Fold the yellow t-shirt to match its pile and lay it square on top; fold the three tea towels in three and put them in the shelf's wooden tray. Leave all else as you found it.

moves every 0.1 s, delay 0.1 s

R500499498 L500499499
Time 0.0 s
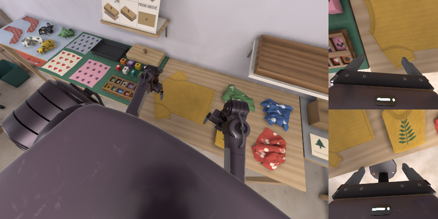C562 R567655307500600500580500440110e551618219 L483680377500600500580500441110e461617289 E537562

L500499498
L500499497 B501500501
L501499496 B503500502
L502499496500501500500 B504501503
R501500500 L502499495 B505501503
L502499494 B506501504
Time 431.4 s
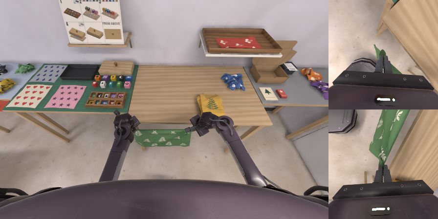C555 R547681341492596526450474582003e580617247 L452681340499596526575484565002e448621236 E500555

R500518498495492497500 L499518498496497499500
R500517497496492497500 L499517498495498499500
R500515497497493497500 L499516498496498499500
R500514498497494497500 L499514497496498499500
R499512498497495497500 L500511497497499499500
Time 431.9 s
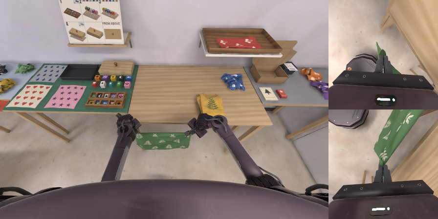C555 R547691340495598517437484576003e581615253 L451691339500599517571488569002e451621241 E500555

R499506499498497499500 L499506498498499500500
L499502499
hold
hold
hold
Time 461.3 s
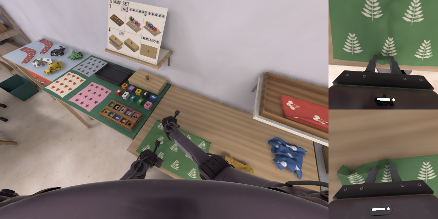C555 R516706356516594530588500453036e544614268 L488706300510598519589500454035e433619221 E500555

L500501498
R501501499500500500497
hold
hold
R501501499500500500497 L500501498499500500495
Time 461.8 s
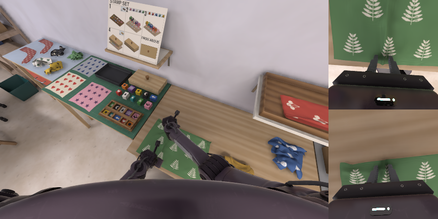C555 R516706356516594530588500453029e544614268 L488706299510598519589500454030e433619221 E500555

hold
hold
hold
R501501499500500500495 L500501499500500501495
hold
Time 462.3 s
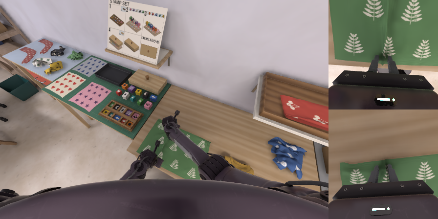C555 R516706356516594530588500453021e544614268 L488706299510598518589500454021e433619221 E500555

hold
hold
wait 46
R501501499500500500495 L500501498500501500495
hold
L500501499500500500500
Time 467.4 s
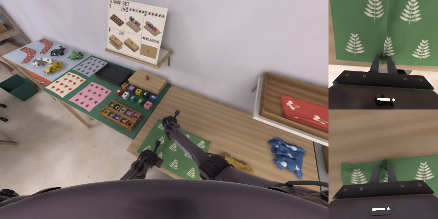C555 R516706356516594530588500453021e544613268 L488706299509598518588500453021e433619221 E500555

hold
L500501498500500500497
R501501499500500500497
L500501499
hold
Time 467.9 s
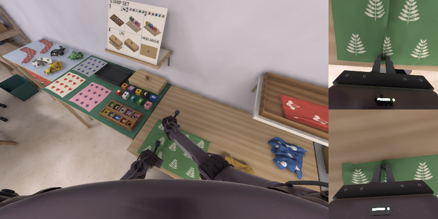C555 R516706356516594530588500453013e544613268 L488706299510598518588500453013e433619221 E500555

R501501499500500500497 L500501499500500500497
hold
L500501498
hold
R501501499500500500497 L500501499500500500497
R502501499500500500497
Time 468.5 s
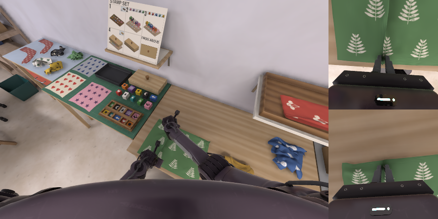C555 R516706356516594530588500453011e544613268 L488706299510598519588500453011e433619221 E500555

R501501498500500500497 L500501498500500500497
hold
R501501499500500500505 L500501498500500500505
R501501499500500500495 L500501498500500500495
hold
hold
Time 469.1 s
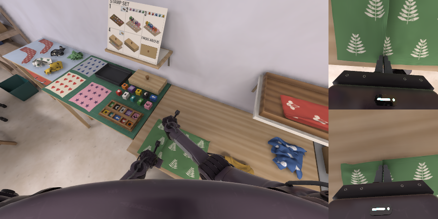C555 R516706356516594530588500453002e544613268 L488706299510598519588500453002e433619221 E500555

hold
hold
hold
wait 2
R501499498 L500499499
R501497498 L499496499
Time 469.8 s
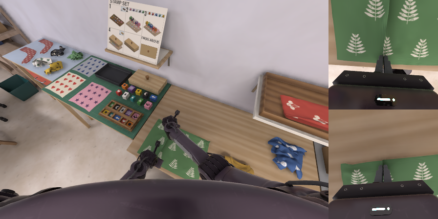C555 R516706356516594530588500453002e544613268 L488706299510598519588500453002e433619221 E500555

R501494499 L499494499
R501492499e506501500 L500492499
R501491499 L500491499501501501500
R502490499501501500500 L499491499
R502489498 L499490500
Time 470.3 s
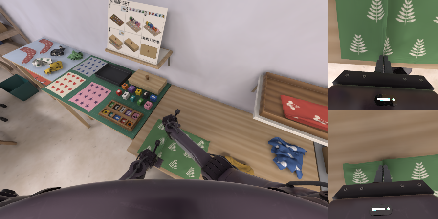C555 R516703356516594530588500453002e546614267 L487703299509598519588501453002e432618220 E500555

R501488498 L499488500
R502487499500501500500 L499487500500501500500
R503486499500503501500 L499487501501503500500
R503485498501505501500 L497485502502505501500
R504483496501506501500 L495483502502506501500
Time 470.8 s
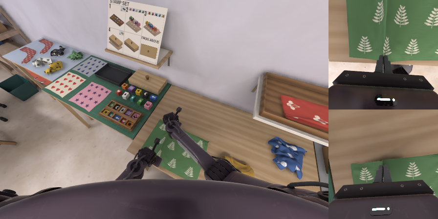C555 R517696355516594530586502450002e549616264 L486696300510598520587501450002e430618219 E500555

R505481496502507502500 L495481503502507501500
R507479496502508502500 L493479505503508501500
R508478494501508502500 L492478507503508502500
R509476494501508502500 L492477507503508502500
R509476495502509502500 L491476508503509502500
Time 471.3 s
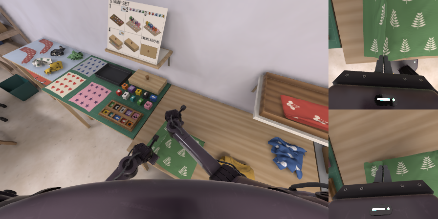C555 R521685353517594531579506438002e554618260 L483685303510597523578506438002e425616217 E500555

R509475494502509503500 L491475508503509502500
R510475493503511505500 L491474511504511503500
R510474492504512506500 L490474513505513504500
R510473490504513506500 L490473515506513505500
R510472489504514506500 L490472516506514505500
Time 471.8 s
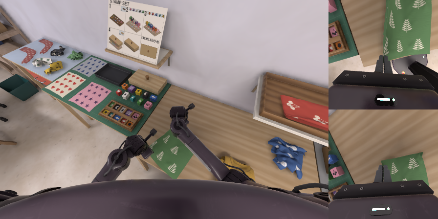C555 R526671350515593533564516425002e560619257 L477671309510595528563516424002e424616216 E500555

R509471490504514507500 L490471518506514505500
R508471491505513507500 L491471519506514505500
R507471492506512507500 L492470520507513506500
R506470493507512508500 L493469521508512506500
R505469493507511509500 L494469523509511507500
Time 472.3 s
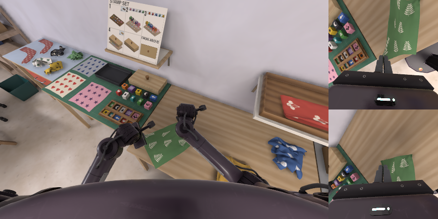C555 R530655345511592539540532414002e570618255 L471655320509592537539531413002e429618219 E500555

R504469494508510509500 L495469524510511507500
R503468495509510509500 L495468524510511507500
R503467495509510509500 L497467523510511507500
R502467497509509508500 L498467521509509507500
R501467499509507507500 L498467518509507506500
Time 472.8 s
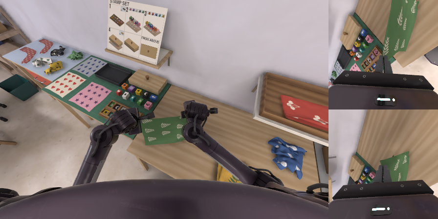C555 R532637342504586552516550415002e580615255 L469637333506585552516550415002e430619229 E500555

R501466501509504505500 L499466516510505504500
R500465502509503504500 L499466515510504503500
R499465503509503504500 L500465514510504503500
R499466504509503504500 L500466512509503503500
R500466504509502503500 L500466509509502503500
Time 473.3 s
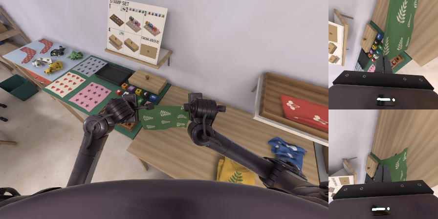C555 R532619344501576565504565424002e592607263 L468619342506575566504566425002e428620238 E500555

R500466503508501502500 L500466507509502503500
R499466502508501501500 L499467505508501502500
R499466502507500501500 L499467504507500500500
R500467503507500501500 L500467503506500500500
R499467502507500500500 L500467503507500500500
